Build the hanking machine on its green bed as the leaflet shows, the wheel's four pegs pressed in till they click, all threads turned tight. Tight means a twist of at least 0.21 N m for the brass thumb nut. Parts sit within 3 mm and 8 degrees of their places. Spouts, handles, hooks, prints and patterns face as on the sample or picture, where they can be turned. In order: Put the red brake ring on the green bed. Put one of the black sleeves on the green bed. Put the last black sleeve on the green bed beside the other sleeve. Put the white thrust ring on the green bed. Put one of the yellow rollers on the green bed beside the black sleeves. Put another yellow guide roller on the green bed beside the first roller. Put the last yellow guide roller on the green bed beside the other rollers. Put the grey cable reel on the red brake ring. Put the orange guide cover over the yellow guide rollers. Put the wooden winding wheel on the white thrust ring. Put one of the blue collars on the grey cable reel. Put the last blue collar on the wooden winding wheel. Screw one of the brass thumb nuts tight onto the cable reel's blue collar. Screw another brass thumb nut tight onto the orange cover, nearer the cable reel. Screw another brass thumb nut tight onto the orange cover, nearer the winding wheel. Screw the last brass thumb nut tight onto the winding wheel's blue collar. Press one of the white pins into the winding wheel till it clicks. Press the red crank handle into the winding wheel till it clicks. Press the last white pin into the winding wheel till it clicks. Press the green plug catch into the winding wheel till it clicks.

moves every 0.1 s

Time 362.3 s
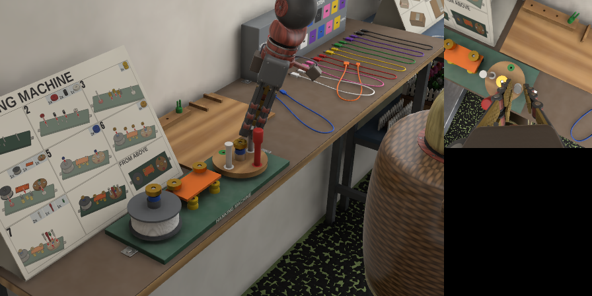C530 R517668560471596505516500599025e585513532

R501497500
R502490500
R502482501
R501473501
R501469500
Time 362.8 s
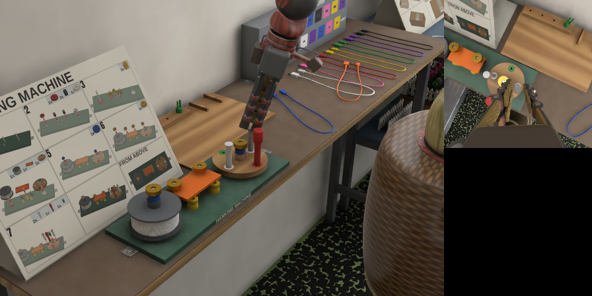C530 R517662560471596505516500599025e589509530

R500471501
R499478503500500500503
R493487510500501500500
R486493519500502500500
R477498530500507499500
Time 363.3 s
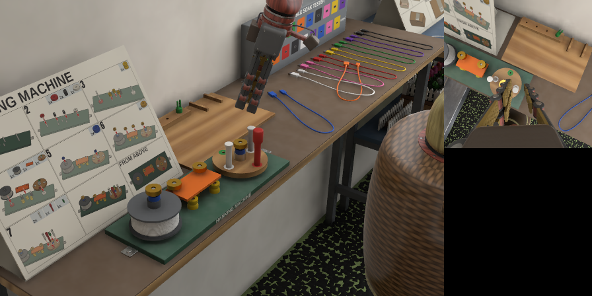C530 R514652564471596505517500599028e592506529

R470501538500512499500
R466503542499516498500
R466504543499517498500
R466504543500518499500
R467505543500518499500
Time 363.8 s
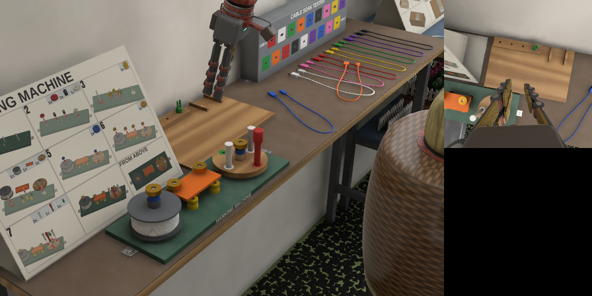C530 R496654585477597510542501591028e575512541

R467505542500517499500
R468507541500517499500
R470509539500516500500
R473510535500514500500
R478512528500509500500
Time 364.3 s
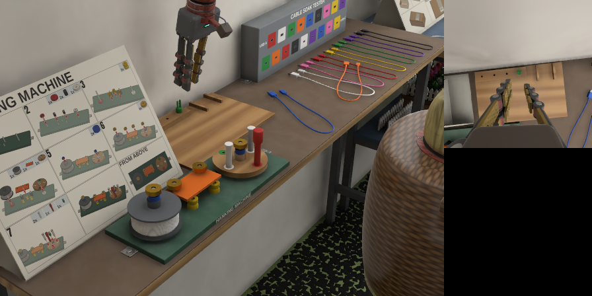C530 R479659605483598514566501575028e559524552

R484513521500504501500
R492514511500502501500
R498511504
R501505500
R502501499
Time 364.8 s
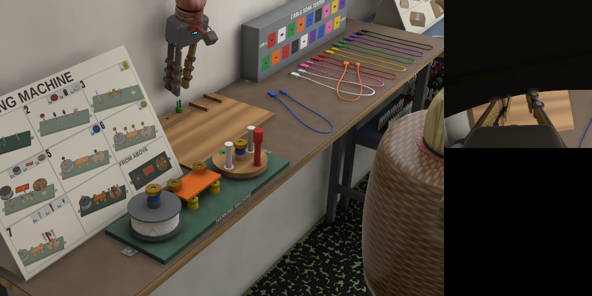C530 R474666611484598515570501572028e553530557

hold
hold
R501504500
R501510500
R501516499500500499500
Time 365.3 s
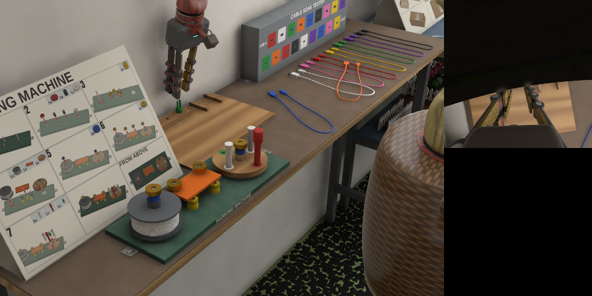C530 R475668611484598515570501572028e552532558

R500518500
R501519499
R502518500
R502512500
R502508500
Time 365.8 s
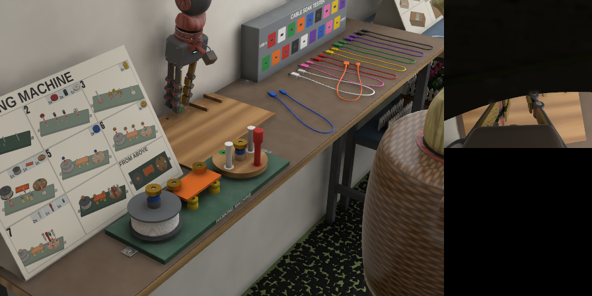C530 R474677611485598515570500572028e549537560

R502503500
hold
hold
R501498500500500500471
hold
hold
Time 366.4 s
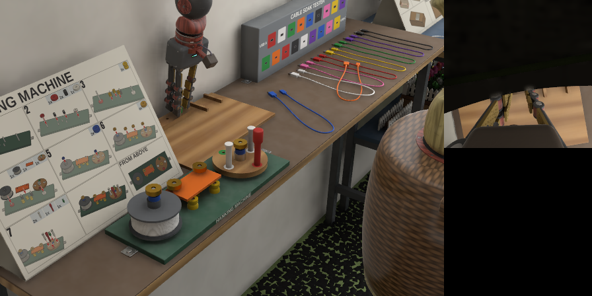C530 R474679611485598515570500572028e548538560

hold
hold
hold
hold
hold
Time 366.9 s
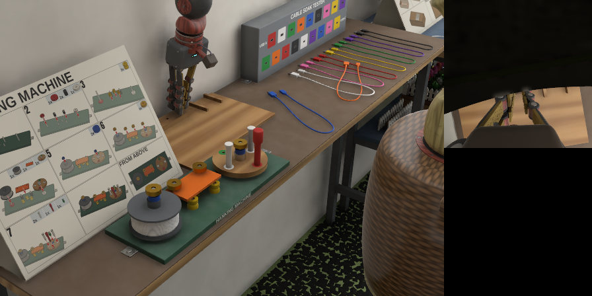C530 R474679611484598515570500572015e548538560

hold
hold
hold
R501494500
R501489500
